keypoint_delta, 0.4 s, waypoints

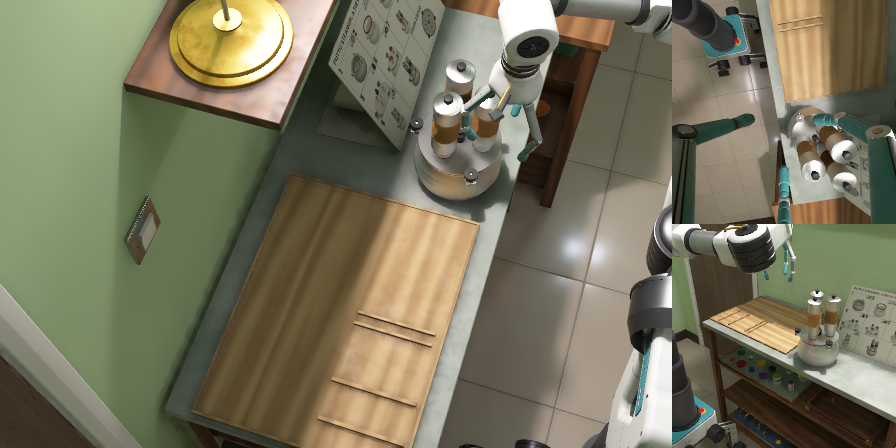R 230 1373 903, -1 100 3, -53 -3 85, 90, tips 0 -52 200, 44 26 199, -44 26 200. Base. Camera 1747, -4 88 47, 100 4 0

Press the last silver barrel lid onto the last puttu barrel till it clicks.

R513501480503498493498501500t500500500i500500500m500500500 B500500500
